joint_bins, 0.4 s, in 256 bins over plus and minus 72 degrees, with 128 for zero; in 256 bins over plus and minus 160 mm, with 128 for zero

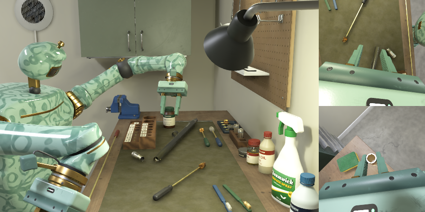R joints 145 60 -136 86 -156 138 -110, 478 -574 1037, -23 -62 -75, -94 34 1, 23. L joints 146 49 -123 85 -68 98 84, 529 246 1106, -2 -49 -87, -100 7 -1, 47. Torso joints 235. Base. Camera 827 -1015 1397, -25 95 -20, 97 26 -1

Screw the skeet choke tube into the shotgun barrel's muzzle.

143 150 140 164 142 142 138 3 120 147 128 155 108 116 139 108 127 128 128 128
